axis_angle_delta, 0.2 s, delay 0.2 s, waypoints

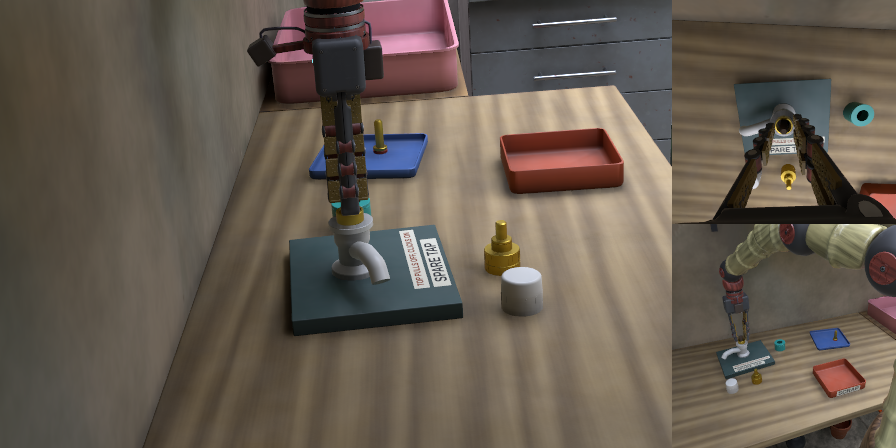R 691 462 118, 1 1 -100, 33 -94 0, 30. Camera 341 1535 559, 30 -87 -39, -95 -29 -9

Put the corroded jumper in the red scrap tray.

position: 0.1 0.1 0.0; gripper: 0.0
